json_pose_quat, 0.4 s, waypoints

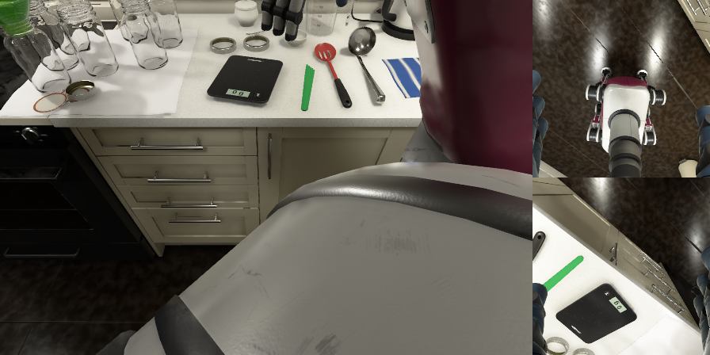R 399 -431 573, 0 0 -100, 0 100 0, 126, tips 0 -75 145, 23 74 147, 0 74 147, -23 74 147. L 536 58 579, 0 0 -100, 0 -100 0, 126, tips 0 76 145, 23 -74 147, 0 -74 147, -23 -74 147. Camera 122 -54 734, 45 -45 -77, -71 -71 0
{"right": {"position": [0.399, -0.431, 0.573], "rotation": [0.001, 0.000, -1.000, 0.000], "gripper": 0.126, "thumb": [0.000, -0.075, 0.145], "index": [0.023, 0.074, 0.147], "middle": [0.000, 0.074, 0.147], "ring": [-0.023, 0.074, 0.147]}, "left": {"position": [0.536, 0.058, 0.579], "rotation": [0.000, 1.000, 0.000, 0.000], "gripper": 0.126, "thumb": [0.000, 0.076, 0.145], "index": [0.023, -0.074, 0.147], "middle": [0.000, -0.074, 0.147], "ring": [-0.023, -0.074, 0.147]}}

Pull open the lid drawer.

{"right": {"position": [0.400, -0.431, 0.564]}, "left": {"position": [0.538, 0.058, 0.570]}}
